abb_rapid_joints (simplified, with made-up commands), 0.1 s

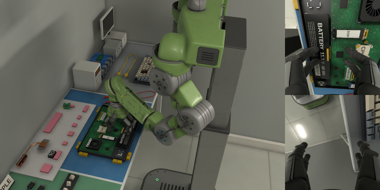R joints 82 -15 77 49 124 143 57, 135 -614 81, 0 0 -100, 96 -27 0, 126, tips 18 -74 147, 18 74 147, -18 74 147, -18 -74 147. L joints -27 -48 73 84 59 -144 -96, 312 68 35, -5 0 -100, 100 -2 -5, 67, tips 18 40 147, 18 -43 144, -18 -43 144, -18 40 147. Torso joints 684. Base. Camera -47 1121 1109, 18 -77 -62, -97 -25 2
T_ROB_R: MoveAbsJ [82.0,-15.2,77.0,48.5,123.7,143.0,57.1], v10, fine, tool0;
T_ROB_R: g_MoveTo 126.1;
T_ROB_R: Set_thumb [18.4,-73.8,146.7];
T_ROB_R: Set_index [18.4,73.7,146.7];
T_ROB_R: Set_middle [-18.4,73.7,146.7];
T_ROB_R: Set_ring [-18.4,-73.7,146.7];
T_ROB_L: MoveAbsJ [-27.3,-48.4,73.3,83.8,59.0,-144.4,-95.9], v10, fine, tool0;
T_ROB_L: g_MoveTo 67.0;
T_ROB_L: Set_thumb [18.2,40.3,147.0];
T_ROB_L: Set_index [18.4,-42.8,143.7];
T_ROB_L: Set_middle [-18.4,-43.0,143.9];
T_ROB_L: Set_ring [-18.4,40.5,146.9];
Set_torso [684.1];
Set_base [0.0,0.0,0.0];

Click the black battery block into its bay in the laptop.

T_ROB_R: MoveAbsJ [81.9,-15.2,77.5,48.2,123.3,143.5,56.9], v30, fine, tool0;
T_ROB_R: Set_ring [-18.4,-73.6,146.7];
T_ROB_L: MoveAbsJ [-27.2,-48.6,73.8,83.6,59.1,-144.7,-95.7], v100, fine, tool0;
T_ROB_L: g_MoveTo 63.1;
T_ROB_L: Set_thumb [18.2,41.3,147.0];
T_ROB_L: Set_index [18.4,-38.0,147.9];
T_ROB_L: Set_middle [-18.4,-38.6,146.9];
T_ROB_L: Set_ring [-18.4,40.8,146.9];
Set_torso [681.7];
Set_base [0.0,-0.2,0.0];
